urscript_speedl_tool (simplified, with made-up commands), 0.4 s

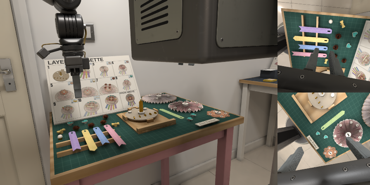R 188 48 715, -11 99 -6, -9 5 99, 110. L -206 122 561, 0 100 1, -31 -1 95, 26. Base. Camera 279, -1 22 97, 100 5 0

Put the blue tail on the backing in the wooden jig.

right: speedl(in_tool([0.003, 0.048, 0.018, 0.10, 0.08, 1.89]), a=5)
right: rq_move(0)
left: speedl(in_tool([-0.085, -0.112, 0.127, 0.00, 0.00, 1.71]), a=5)
left: rq_move(194)
set_base([0.000, 0.000, 0.000])
